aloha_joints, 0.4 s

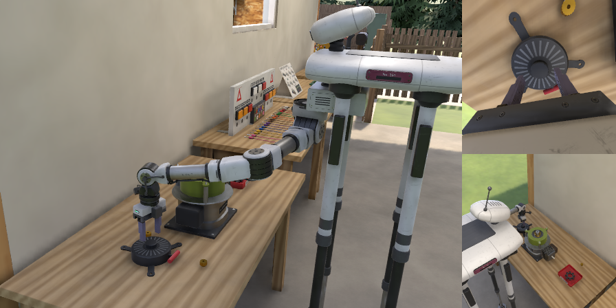R joints -80 84 97 68 93 81 27, 679 455 89, 1 1 -100, -27 -96 -1, 60. Torso joints 669. Base. Camera -17 1576 850, 32 -89 -33, -94 -35 3
[-1.399, 1.467, 1.691, 1.182, 1.626, 1.410, 0.479, 0.54, 0.669, 0.000, 0.000, 0.000]

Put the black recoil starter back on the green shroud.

[-1.397, 1.456, 1.698, 1.179, 1.634, 1.399, 0.478, 0.54, 0.669, 0.000, 0.000, 0.000]
